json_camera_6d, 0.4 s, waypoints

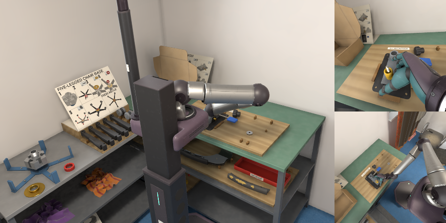R 234 13 1922, -40 40 82, 72 -41 56, 71, tips 15 -12 123, 15 106 124, 6 44 74, -10 40 66, -22 39 60. Base. Camera 1853, -9 -87 -49
{"arm": {"position": [0.234, 0.013, 1.922], "rotation": [-0.562, -0.818, 0.121, 0.722, -0.413, 0.555], "gripper": 0.071, "thumb": [0.015, -0.012, 0.123], "index": [0.015, 0.106, 0.124], "middle": [0.006, 0.044, 0.074], "ring": [-0.010, 0.040, 0.066], "little": [-0.022, 0.039, 0.060]}, "base": [0.000, 0.000, 0.000]}

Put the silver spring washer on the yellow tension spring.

{"arm": {"position": [0.250, 0.003, 1.900], "rotation": [-0.590, -0.798, 0.123, 0.702, -0.431, 0.567], "gripper": 0.046, "thumb": [0.015, 0.005, 0.122], "index": [0.015, 0.086, 0.118], "middle": [0.006, 0.044, 0.074], "ring": [-0.010, 0.041, 0.066], "little": [-0.021, 0.039, 0.060]}, "base": [0.000, 0.000, 0.000]}
